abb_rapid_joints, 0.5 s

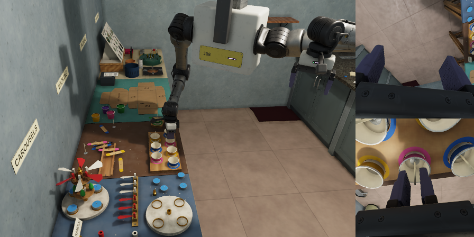R joints -36 13 -13 117 3 -80 72, 152 -221 78, 0 0 -100, -82 -57 0, 19. L joints 147 78 -127 122 109 -100 42, 368 402 627, 0 0 -100, 0 -100 0, 94. Torso joints 597. Base. Camera 1298 408 1000, -76 -39 -53, -47 88 3
T_ROB_R: MoveAbsJ [-35.6,13.2,-12.6,117.2,3.3,-79.8,72.4], vmax, fine, tool0;
T_ROB_R: g_MoveTo 19.3;
T_ROB_L: MoveAbsJ [146.8,77.6,-127.2,122.0,109.1,-100.1,42.4], vmax, fine, tool0;
T_ROB_L: g_MoveTo 94.0;
Set_torso [597.1];
Set_base [0.0,0.0,0.0];

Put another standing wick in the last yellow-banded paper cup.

T_ROB_R: MoveAbsJ [-37.1,15.3,-10.0,122.5,6.0,-83.3,71.6], vmax, fine, tool0;
T_ROB_L: MoveAbsJ [146.7,77.5,-127.2,122.1,109.2,-100.0,42.5], vmax, fine, tool0;
Set_base [-0.1,0.0,0.0];
